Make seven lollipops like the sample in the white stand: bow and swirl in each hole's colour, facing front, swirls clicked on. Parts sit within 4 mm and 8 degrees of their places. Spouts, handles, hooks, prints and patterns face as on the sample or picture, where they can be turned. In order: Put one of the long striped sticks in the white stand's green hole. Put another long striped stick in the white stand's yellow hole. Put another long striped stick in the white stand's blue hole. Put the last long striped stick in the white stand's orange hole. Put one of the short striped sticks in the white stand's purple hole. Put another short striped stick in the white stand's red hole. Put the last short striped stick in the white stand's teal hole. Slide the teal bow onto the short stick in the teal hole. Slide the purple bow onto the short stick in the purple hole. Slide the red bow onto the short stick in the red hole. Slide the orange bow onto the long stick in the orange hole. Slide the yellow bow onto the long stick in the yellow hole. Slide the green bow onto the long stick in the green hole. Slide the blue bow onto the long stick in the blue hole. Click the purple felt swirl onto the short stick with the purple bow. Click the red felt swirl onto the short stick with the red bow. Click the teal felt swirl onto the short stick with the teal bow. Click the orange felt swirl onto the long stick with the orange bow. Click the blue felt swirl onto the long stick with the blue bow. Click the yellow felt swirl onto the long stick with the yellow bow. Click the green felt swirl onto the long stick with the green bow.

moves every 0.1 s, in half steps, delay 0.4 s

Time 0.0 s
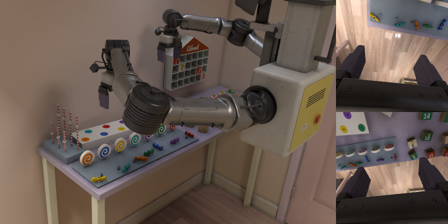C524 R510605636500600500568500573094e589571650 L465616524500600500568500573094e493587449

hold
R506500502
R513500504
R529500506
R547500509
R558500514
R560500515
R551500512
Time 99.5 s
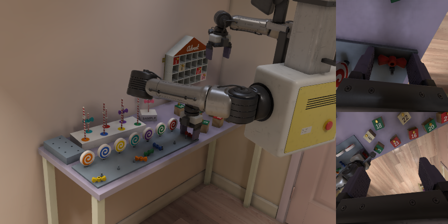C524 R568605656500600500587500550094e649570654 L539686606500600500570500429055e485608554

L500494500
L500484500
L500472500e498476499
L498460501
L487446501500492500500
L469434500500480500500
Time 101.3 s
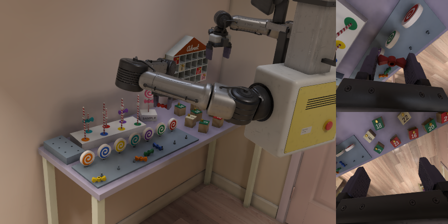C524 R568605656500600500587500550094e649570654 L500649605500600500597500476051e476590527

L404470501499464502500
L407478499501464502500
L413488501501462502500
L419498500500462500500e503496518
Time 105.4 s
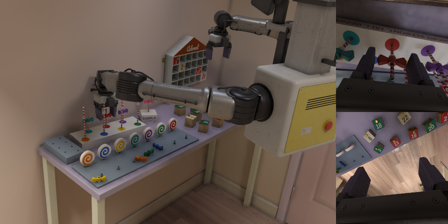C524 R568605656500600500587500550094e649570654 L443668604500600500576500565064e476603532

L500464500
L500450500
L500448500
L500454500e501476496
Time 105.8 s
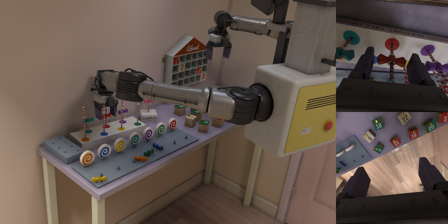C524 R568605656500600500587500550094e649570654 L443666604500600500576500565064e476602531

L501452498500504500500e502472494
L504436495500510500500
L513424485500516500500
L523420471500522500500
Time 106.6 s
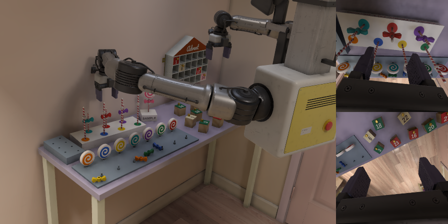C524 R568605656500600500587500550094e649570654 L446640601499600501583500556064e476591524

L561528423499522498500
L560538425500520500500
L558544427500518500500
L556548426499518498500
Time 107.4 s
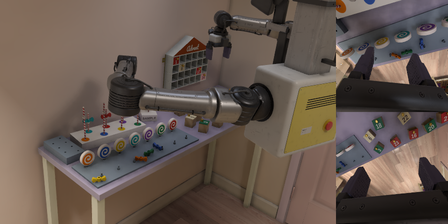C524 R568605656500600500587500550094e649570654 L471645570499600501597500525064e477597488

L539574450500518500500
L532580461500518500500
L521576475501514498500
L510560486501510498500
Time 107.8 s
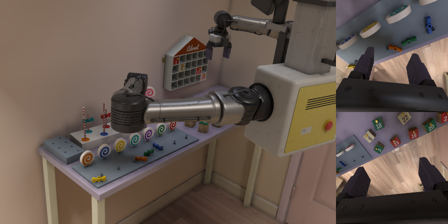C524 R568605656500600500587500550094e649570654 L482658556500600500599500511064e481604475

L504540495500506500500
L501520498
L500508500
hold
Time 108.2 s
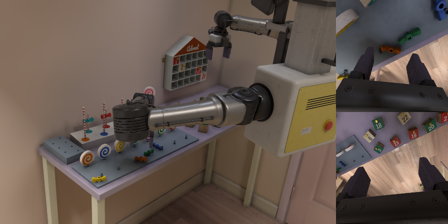C524 R568605656500600500587500550094e649570654 L487674550500600500600500501064e482607471

hold
hold
hold
L500506500
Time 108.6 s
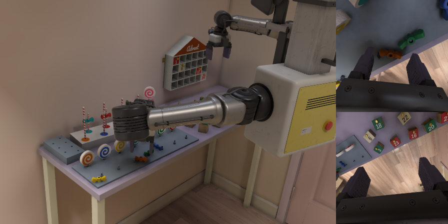C524 R568605656500600500587500550094e649570654 L487677550500600500600500500064e482607472

L500516500500502500500
L500530500
L500540500
L500534500
L500522500
L500510500
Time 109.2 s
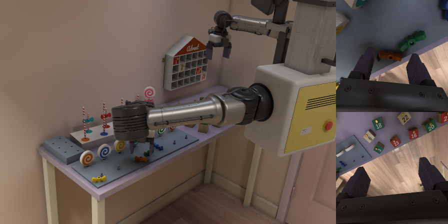C524 R568605656500600500587500550094e649570654 L487680550500600500600500499064e482607473

hold
hold
L500500500500500500484
hold
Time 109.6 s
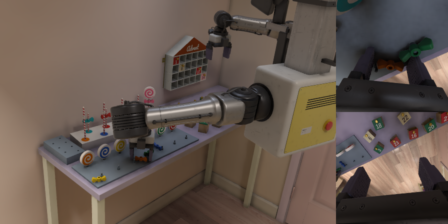C524 R568605656500600500587500550094e649570654 L487686550500600500600500499064e481608475

hold
hold
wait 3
L500494500
L500484500500500500496
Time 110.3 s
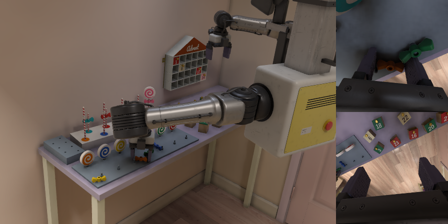C524 R568605656500600500587500550094e649570654 L487686550500600500600500499051e481608475

L500472500
L498460501500498500500
L484448506500492500500
L468440512500486500500
L447434521498482499500
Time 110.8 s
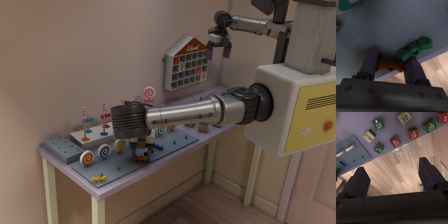C524 R568605656500600500587500550094e649570654 L487684550500600500600500499051e481608474

L432432527499478498500
L423434531501476498500
L421440530500474500500
Re500500500 L419442531500474500500e487476538
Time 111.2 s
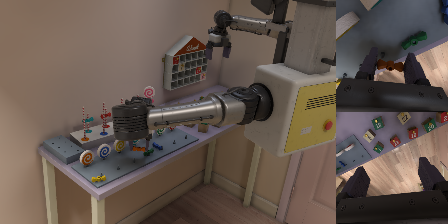C524 R568605656500600500587500550094e649570654 L482672552500600500600500506051e482606473

L418442533500476500500
L416442533499476502500
L417448531500474500500
L416448533500474500500
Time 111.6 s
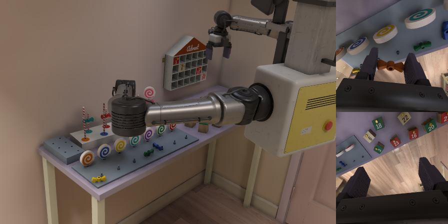C524 R568605656500600500587500550094e649570654 L466658558502600500597498524051e479603479

L414448534500474500500
L414452534498474499500
L414462532498472501500
L430484528499476502500
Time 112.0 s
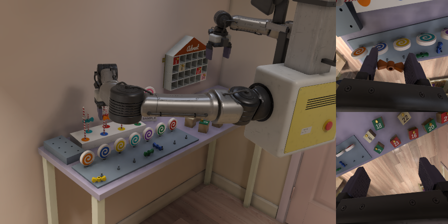C524 R568605656500600500587500550094e649570654 L447645565502600501590498542051e476597490

L449506521499480502500e499490558
L472516511499488502500
L491516504
L499514498500500500500
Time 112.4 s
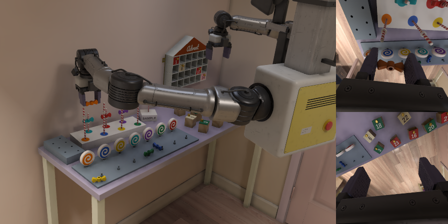C524 R568605656500600500587500550094e649570654 L429636571503600500580498560051e475593506

hold
hold
hold
L499510502
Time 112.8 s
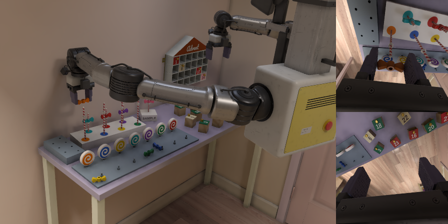C524 R568605656500600500587500550094e649570654 L423638573502600500576498565051e475593510

L499520502
L499520502
L499516502
L500520500
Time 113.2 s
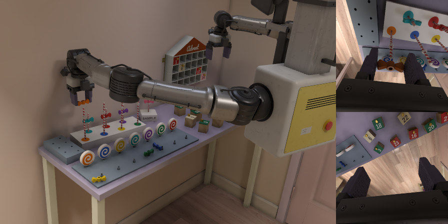C524 R568605656500600500587500550094e649570654 L423640573502600501576498565051e474594510

L500526500
L500536500
L502542501
L502536501
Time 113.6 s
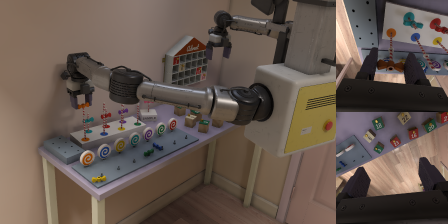C524 R568605656500600500587500550094e649570654 L423644574502600500576498565051e474595511

L500520500
L500508500
L500502500
hold
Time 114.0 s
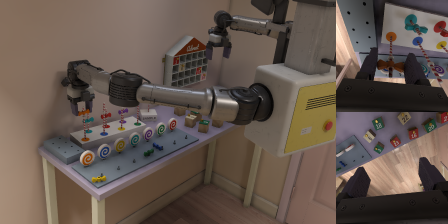C524 R568605656500600500587500550094e649570654 L424652574503600500576498565051e474598511

hold
L500502500500502500513
hold
hold
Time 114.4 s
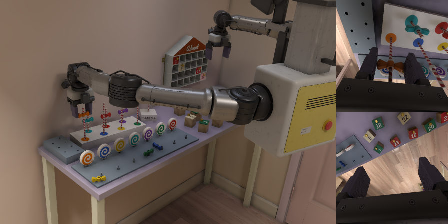C524 R568605656500600500587500550094e649570654 L423653574503600500576498565051e474599511

hold
hold
hold
L500492500
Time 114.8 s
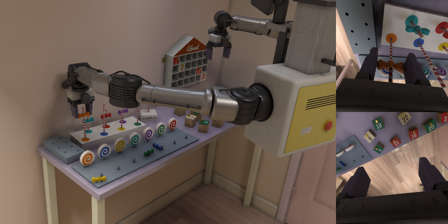C524 R568605656500600500587500550094e649570654 L423653574503600500576498565059e474599511

L500478500
L500464500
L498450499
L498448499e501478502
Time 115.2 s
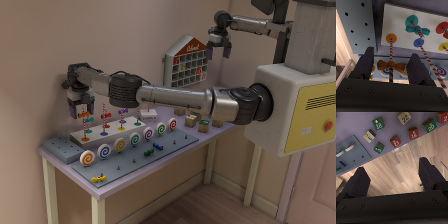C524 R568605656500600500587500550094e649570654 L423653574503600500576498565064e474599511

L498454499e504478499
L506474485500502500500e501490480
L519498455500506500500e502502440
L530518429500510500500
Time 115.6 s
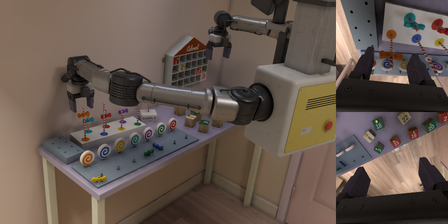C524 R568605656500600500587500550094e649570654 L423643574502600501576498565064e474595511

L536534416500512500500
L536542415500514500500
L536544415500514500500
L536546415500514500500
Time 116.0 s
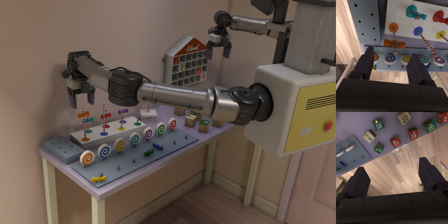C524 R568605656500600500587500550094e649570654 L427641565502600501579498561064e475595500

L536548415500514500500
L536548415500514500500
L536548416500512500500
L536550416499512502500
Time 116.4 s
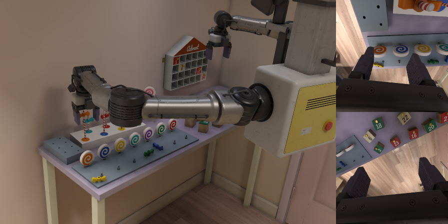C524 R568605656500600500587500550094e649570654 L435651547501600501585499553064e480602478

L536550416499514502500e547530426
L535550418500514500500e551532429
L533552424500512500500
L528550435500510500500
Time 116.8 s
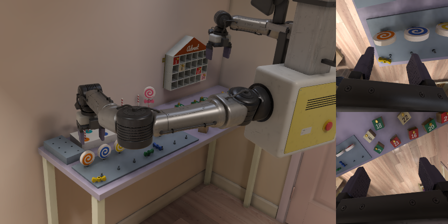C524 R568605656500600500587500550094e649570654 L443661528500600500590500544064e488608460

L519542453500506500500
L510528472500504500500
L503516488
hold
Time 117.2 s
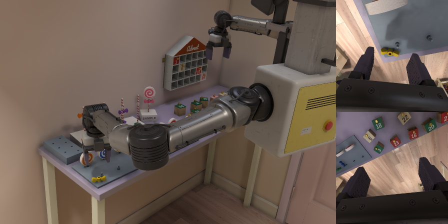C524 R568605656500600500587500550094e649570654 L451673512500600500594500535064e499614447

L499502502
hold
hold
hold
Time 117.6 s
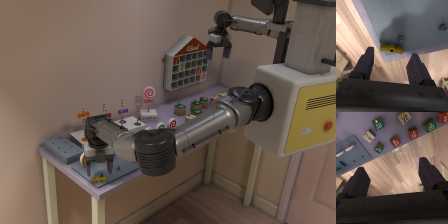C524 R568605656500600500587500550094e649570654 L452677508500600501594500534064e501614445

L498508499
L498516499
L500530500
L500540500
L500534500e493506509
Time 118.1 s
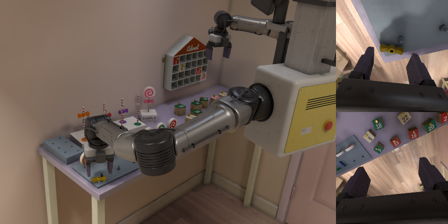C524 R568605656500600500587500550094e649570654 L452678509500600501594500534064e501614445

L500522500
hold
L500504500
hold
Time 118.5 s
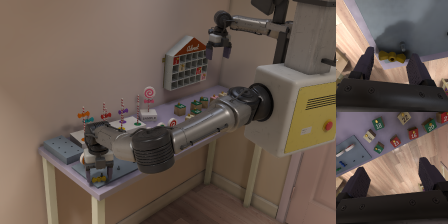C524 R568605656500600500587500550094e649570654 L452685508500600500594500534064e500614446

L502500501500500500484
hold
hold
hold
hold
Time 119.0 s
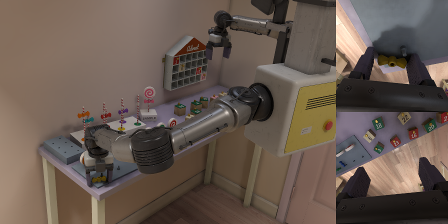C524 R568605656500600500587500550094e649570654 L452686509500600500594500534064e499614447

hold
L500496500500500500496
L500490500
L500478500
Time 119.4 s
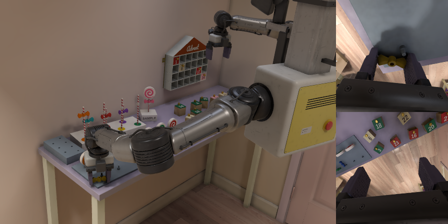C524 R568605656500600500587500550094e649570654 L452686509500600500594500534051e499614446

L500466500
L501458513
L503456534498496499500
L506454560498494499500
L507452579500492500500
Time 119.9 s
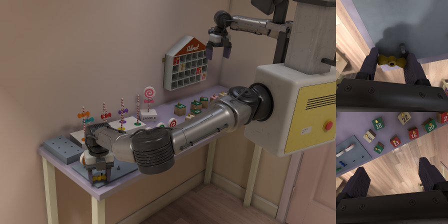C524 R568605656500600500587500550094e649570654 L452682509500600501594500534051e500614446

L509452588500490500500
L510454590500490500500
L510456590500490500500
L510456590502488501500
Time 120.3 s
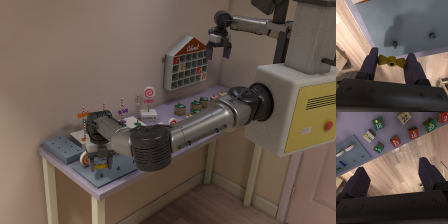C524 R568605656500600500587500550094e649570654 L453673518500600500593500537051e495612451

L510456590502488501500
L512456592500490500500
L512458592500490500500
L510458592500490500500e474468580
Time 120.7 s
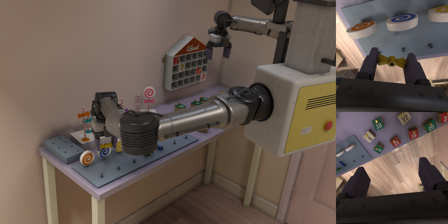C524 R568605656500600500587500550094e649570654 L455663537500600500590501544051e486607464

L510458592500490500500e478466581
L510458592502490501500e482462586
L510460592502490501500e487468586
L510460592500488500500e491468591
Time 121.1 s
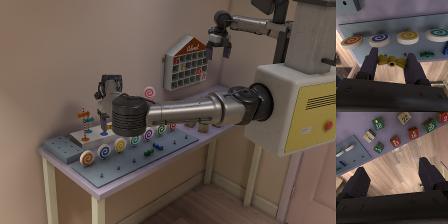C524 R568605656500600500587500550094e649570654 L457653557499600500586501551051e478601481

L512464592500488500500
L512464592500490500500
L510470584500492500500
L507484571502492501500
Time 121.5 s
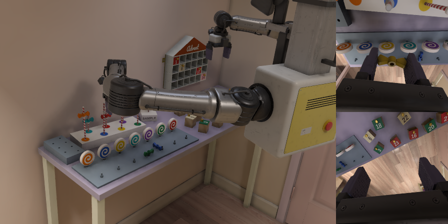C524 R568605656500600500587500550094e649570654 L459644578499600500582500558051e475594500

L506498545502494501500
L503510519
L499512502
L499508498
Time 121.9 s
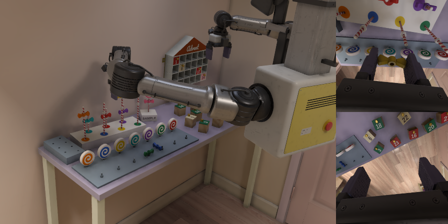C524 R568605656500600500587500550094e649570654 L461637597500600500577500564051e475589518

hold
hold
hold
L500510500
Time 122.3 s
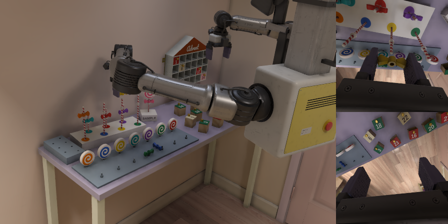C524 R568605656500600500587500550094e649570654 L461639601499600500576500565051e476590520

L500520500
L500520500
L500516500
L500520500
L500526500
